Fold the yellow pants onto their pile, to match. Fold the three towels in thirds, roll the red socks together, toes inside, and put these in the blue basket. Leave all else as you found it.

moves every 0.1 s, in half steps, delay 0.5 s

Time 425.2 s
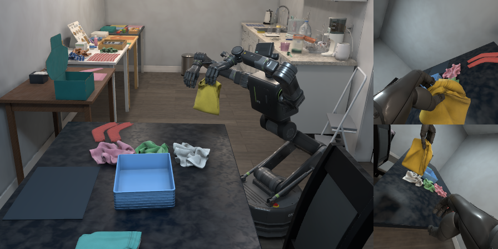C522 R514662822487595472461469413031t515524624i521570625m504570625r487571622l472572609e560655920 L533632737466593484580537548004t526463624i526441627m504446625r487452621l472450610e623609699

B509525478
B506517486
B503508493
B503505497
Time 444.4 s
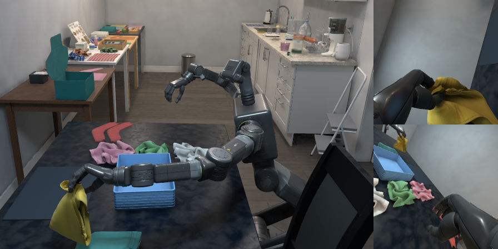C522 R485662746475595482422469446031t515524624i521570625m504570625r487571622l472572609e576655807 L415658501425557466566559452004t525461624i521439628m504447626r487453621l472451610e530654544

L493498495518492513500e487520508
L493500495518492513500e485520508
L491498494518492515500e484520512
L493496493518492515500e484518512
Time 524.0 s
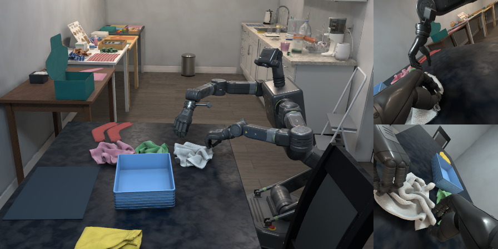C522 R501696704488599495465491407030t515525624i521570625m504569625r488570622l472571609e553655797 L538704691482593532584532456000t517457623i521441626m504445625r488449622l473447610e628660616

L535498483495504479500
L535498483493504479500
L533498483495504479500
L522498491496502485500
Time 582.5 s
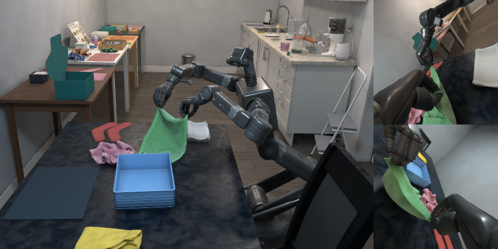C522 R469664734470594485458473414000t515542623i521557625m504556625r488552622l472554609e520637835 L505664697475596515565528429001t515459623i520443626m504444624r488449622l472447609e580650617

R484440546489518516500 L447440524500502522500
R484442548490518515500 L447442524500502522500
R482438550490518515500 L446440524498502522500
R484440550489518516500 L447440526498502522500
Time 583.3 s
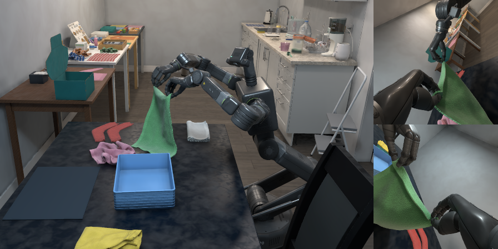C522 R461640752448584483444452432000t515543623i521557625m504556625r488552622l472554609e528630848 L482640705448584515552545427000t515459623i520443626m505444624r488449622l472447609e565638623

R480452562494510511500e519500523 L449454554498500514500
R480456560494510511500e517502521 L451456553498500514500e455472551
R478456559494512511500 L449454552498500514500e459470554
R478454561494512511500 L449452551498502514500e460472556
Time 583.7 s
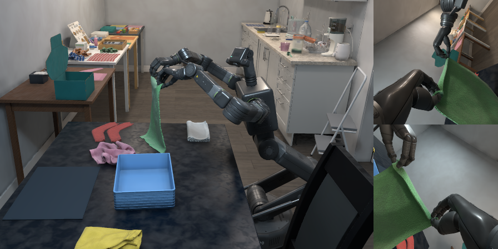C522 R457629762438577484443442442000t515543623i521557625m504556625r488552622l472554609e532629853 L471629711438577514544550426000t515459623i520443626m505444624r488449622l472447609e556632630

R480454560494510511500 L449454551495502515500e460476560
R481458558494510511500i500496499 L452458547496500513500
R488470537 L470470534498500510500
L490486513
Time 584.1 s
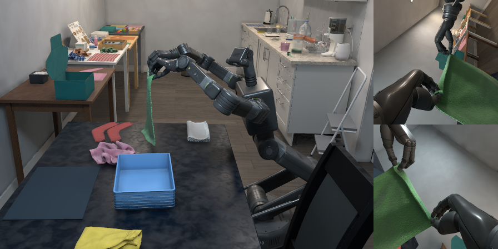C522 R452620774432571485443435449000t515543623i521557625m504556625r488552622l472554609e536629858 L459620722431572513540552424000t515459623i520443626m505444624r488449622l472447609e546626640

R502496498m500498500r500499500
hold
Rt501505498i499496499
Rm500497499l500499500
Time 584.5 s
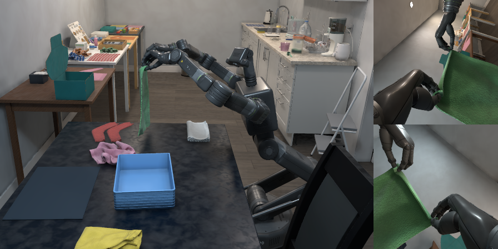C522 R447611786425566488445429456000t515542623i521556625m504556625r488552622l472554609e538629861 L448611732425566512534553423001t515459623i520443626m505444624r488449622l472447609e538620652

hold
L504500499
Rt500504499
R502498498
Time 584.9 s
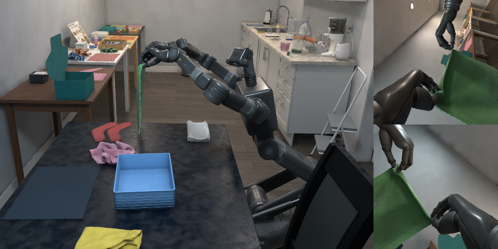C522 R446609788425565488445428457000t515543623i521555625m504556625r488552622l472554609e539629861 L447609734424564512533554423000t515459623i520443626m505444624r488449622l472447609e537620654

hold
Ri500497499r500499500
Rl500499500
R504498499
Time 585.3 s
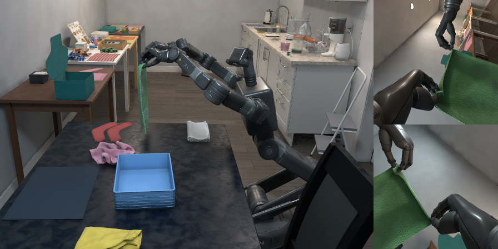C522 R446610788425565488445428457000t516544622i521554625m504555625r488551622l472553609e539629861 L447610734424564512533554423000t515459623i520443626m505444624r488449622l472447609e537620653

hold
hold
hold
hold
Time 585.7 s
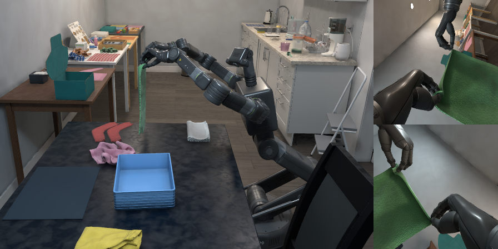C522 R446610788425565488445428457000t516545623i521554624m504556625r488551622l472553609e539629861 L447610734424564512533554423000t515459623i520443626m505444624r488449622l472447609e537620653

hold
hold
hold
hold
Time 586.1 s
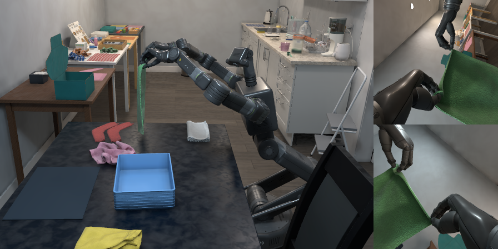C522 R446610788425565488445428457000t516544623i521553624m504556625r488550622l472552609e539630861 L447610734424564512533554423000t515459623i520443626m505444624r488449622l472447609e537620653

hold
hold
hold
hold
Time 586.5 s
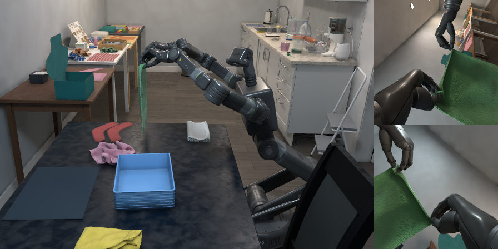C522 R446610788425565488445428457000t516544623i521553624m504556625r488550622l472552609e539630861 L447610734424564512533554423000t515459623i520443626m505444624r488449622l472447609e537620653

hold
hold
hold
hold
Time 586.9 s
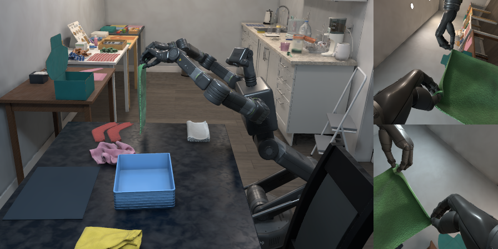C522 R446610788425565488445428457000t516544623i521553624m504556625r488550622l472552609e539630861 L447610734424564512533554423000t515459623i520443626m505444624r488449622l472447609e537620653

hold
hold
hold
hold
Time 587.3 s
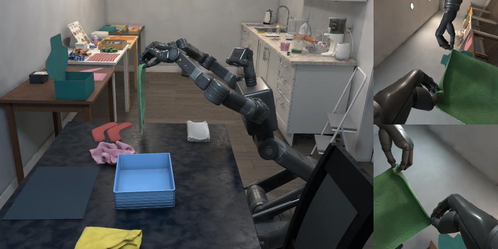C522 R446610788425565488445428457000t516544623i521553624m504556625r488550622l472552609e539630861 L447610734424564512533554423000t515459623i520443626m505444624r488449622l472447609e537620653

hold
hold
hold
hold
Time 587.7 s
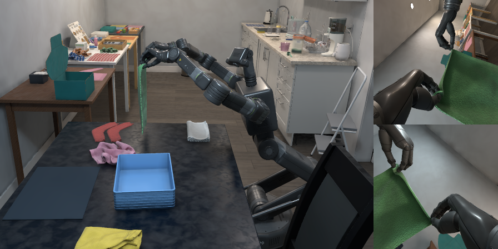C522 R446610788425565488445428457000t516544623i521553624m504556625r488550622l472552609e539630861 L447610734424564512533554423000t515459623i520443626m505444624r488449622l472447609e537620653

hold
hold
hold
hold
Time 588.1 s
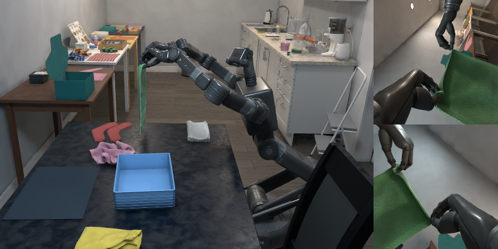C522 R446610788425565488445428457000t516544623i521553624m504556625r488550622l472552609e539630861 L447610734424564512533554423000t515459623i520443626m505444624r488449622l472447609e537620653

hold
hold
hold
hold
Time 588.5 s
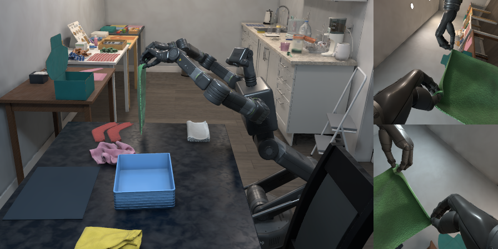C522 R446610788425565488445428457000t516544623i521553624m504556625r488550622l472552609e539630861 L447610734424564512533554423000t515459623i520443626m505444624r488449622l472447609e537620653

hold
hold
hold
hold
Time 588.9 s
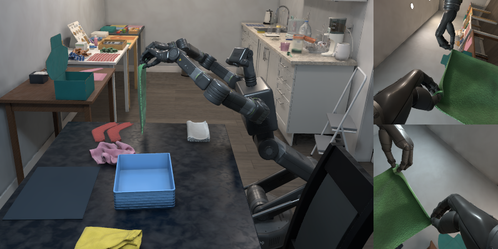C522 R446610788425565488445428457000t516544623i521553624m504556625r488550622l472552609e539630861 L447610734424564512533554423000t515459623i520443626m505444624r488449622l472447609e537620653

hold
hold
hold
hold
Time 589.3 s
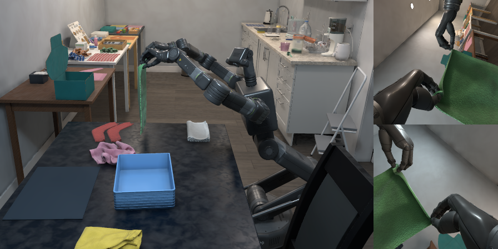C522 R446610788425565488445428457000t516544623i521553624m504556625r488550622l472552609e539630861 L447610734424564512533554423000t515459623i520443626m505444624r488449622l472447609e537620653

hold
hold
hold
hold
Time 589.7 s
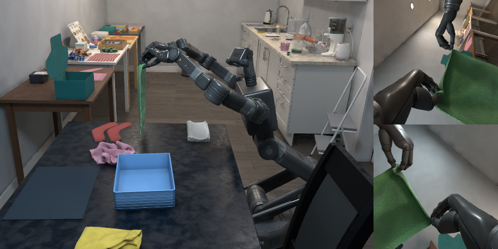C522 R446610788425565488445428457000t516544623i521553624m504556625r488550622l472552609e539630861 L447610734424564512533554423000t515459623i520443626m505444624r488449622l472447609e537620653

hold
hold
hold
hold
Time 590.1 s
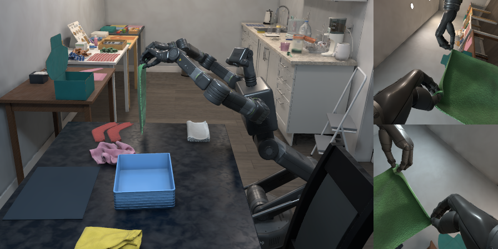C522 R446610788425565488445428457000t516544623i521553624m504556625r488550622l472552609e539630861 L447610734424564512533554423000t515459623i520443626m505444624r488449622l472447609e537620653

hold
hold
hold
hold
hold
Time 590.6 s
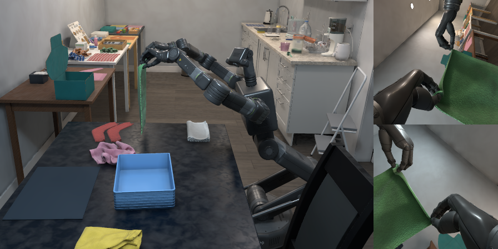C522 R446610788425565488445428457000t516544623i521553624m504556625r488550622l472552609e539630861 L447610734424564512533554423000t515459623i520443626m505444624r488449622l472447609e537620653

R489496490500500502500 L490506488
R475496480499500504500 L475514480502500502500
R466498470499500504500 L464520472501498504500
R466496470499500504500 L466518472
R470494473499500504500 L470516475501500504500
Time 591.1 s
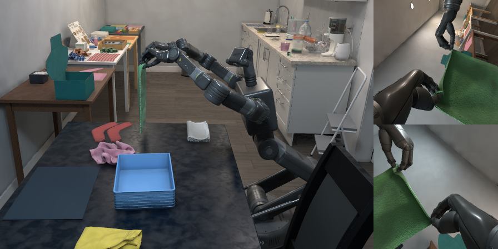C522 R446610788425565488445428457000t516544623i521553624m504556625r488550622l472552609e539630861 L447610734424564512533554423000t515459623i520443626m505444624r488449622l472447609e537620653

R478496476 L475518478
R503514484503500496500 L500530486499500496500
R532532493506498491500e508500511 L529538495498500488500e513502482
R548542502506498487500e518502525 L551542500497500483500
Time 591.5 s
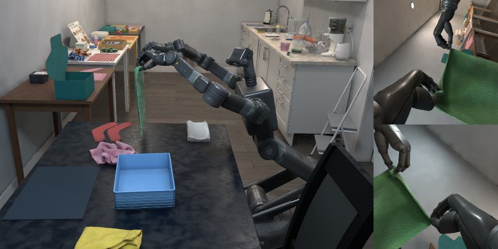C522 R440610784424563488447427457000t516544623i521553624m504556625r488550622l472552609e535630858 L441613730423563512533555423000t515459623i520443626m505444624r488449622l472447609e536623653

R554542503505496485500t500505498i500497499m500497499e518504525 L555542501497500483500
R552546502505496483500t500504498e515508523 L555544501499498484500
R553548500507494483500e515506521 L551548500501498482500
R553544500507494483500t501505498e517504521 L551544500501498482500
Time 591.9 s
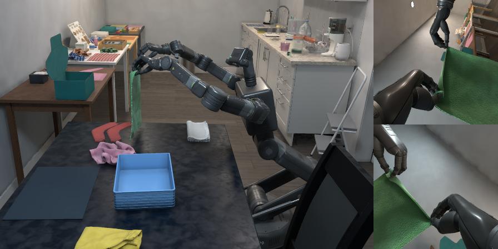C522 R438612779424564488446428456000t516544623i521553624m504556625r488550622l472552609e532629853 L438619726424564512534554423000t515459623i520443626m505444624r488449622l472447609e535627651

R555542501505494483500t501508497i500496498m500497498e519502521 L552542502501498482500
R557540501505494483500t501510496i500495498m500496498 L554540503501496482500
R555542501505494485500t501507498i499496499m500497499 L553542500501496482500
R555544501505494483500t500505498i499497499 L553544500501498482500
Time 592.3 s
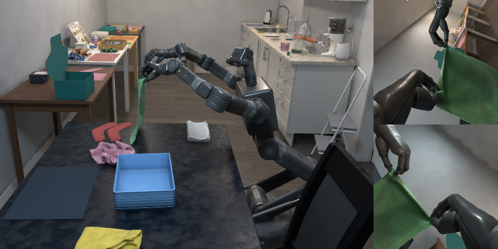C522 R448621780431572489440436452000t516544623i521553624m504555625r488550622l472552609e536630858 L449628726432572511540549423000t515459623i520443626m505444624r488449622l472447609e539627646

R553544500505494483500t500504499i499497499m500498499 L551544500501498482500
R555542501505494483500t501505498i500496499m501497499 L552544502501498482500
R555542499505494485500 L553542500501498482500
R555544499505494485500t500504499i500497499 L553544500501498482500
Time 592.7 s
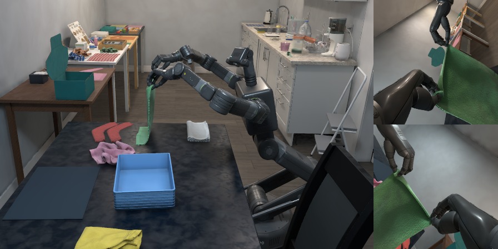C522 R459631780440580489435445447000t516545622i521553624m504555625r488550622l472552609e540631863 L459637727441580510547545424000t515459623i520443626m505444624r488449622l472447609e543627642

R553544500507492483500r500499500 L551542500501496484500e512506488
R549546500507492481500 L548546502499498482500e509502491
R546546501505494481500t500506497i499495498l500499500 L546546501497498481500e507500495
R545548499505496481500t500505498 L544548501495498479500
